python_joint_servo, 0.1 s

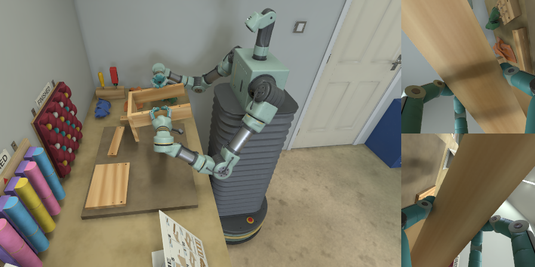R joints 30 30 -3 89 -96 108 90, 487 -170 265, -1 100 -4, 13 4 99, 53, tips 0 -57 146, 7 21 140, -9 21 140. L joints 29 16 -6 97 -107 100 101, 490 52 263, 1 -100 -3, -12 3 -99, 55, tips 0 56 146, 11 -22 141, -12 -22 141. Torso joints 427. Base. Camera 490 1002 900, -16 -76 -63, -99 16 6
right.servo_j([0.524, 0.532, -0.059, 1.546, -1.675, 1.891, 1.564])
right.gripper.move(0.053)
right.move_thumb(0.000, -0.057, 0.146)
right.move_index(0.007, 0.021, 0.140)
right.move_middle(-0.009, 0.021, 0.140)
left.servo_j([0.510, 0.286, -0.101, 1.698, -1.865, 1.739, 1.757])
left.gripper.move(0.055)
left.move_thumb(0.000, 0.056, 0.146)
left.move_index(0.011, -0.022, 0.141)
left.move_middle(-0.012, -0.022, 0.141)
torso.move(0.427)
base.move(0.000, 0.000, 0.000)

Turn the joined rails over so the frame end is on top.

right.servo_j([0.491, 0.540, -0.042, 1.596, -1.666, 1.864, 1.310])
right.gripper.move(0.037)
right.move_thumb(0.000, -0.014, 0.136)
right.move_index(0.011, -0.005, 0.135)
right.move_middle(-0.007, -0.005, 0.133)
left.servo_j([0.486, 0.301, -0.105, 1.737, -1.839, 1.704, 1.503])
left.gripper.move(0.040)
left.move_thumb(0.000, 0.014, 0.135)
left.move_index(0.001, -0.001, 0.132)
left.move_middle(-0.002, 0.000, 0.131)
